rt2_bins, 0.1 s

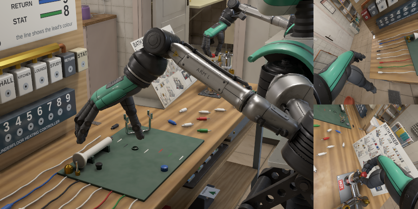R 503 -540 185, -1 -1 -100, 69 72 -1, 15, tips 16 32 124, 24 61 125, 7 63 125, -10 43 56, -22 42 51. L 312 494 273, 1 0 -100, -88 -47 -1, 96, tips 15 12 123, 21 -106 124, 4 -106 125, -13 -107 122, -28 -104 102. Base. Camera -159 1139 648, 46 -81 -36, -87 -49 0

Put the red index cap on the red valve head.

0 128 128 125 128 128 128 255 128 128 128 128 128 128 128 128 128 128 128 128 128 128 128 128 128 128 128 128 128 0 128 128 128 128 128 128 128 128 128 128 128 128 128 128 128 128 128 128
